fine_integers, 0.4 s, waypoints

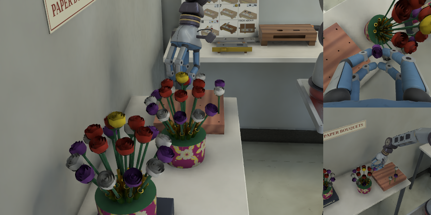R 797 216 157, 15 44 -89, 48 75 45, 18, tips 18 -16 146, 18 18 146, -18 8 142, -18 -8 142. Camera 705 1178 575, 14 -87 -47, -99 -13 -5
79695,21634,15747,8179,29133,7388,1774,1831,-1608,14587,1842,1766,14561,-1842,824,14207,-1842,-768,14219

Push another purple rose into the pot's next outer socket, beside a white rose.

79654,20807,16792,8187,29119,7368,2225,1831,-1851,14605,1842,1949,14570,-1842,1024,14207,-1842,-968,14219
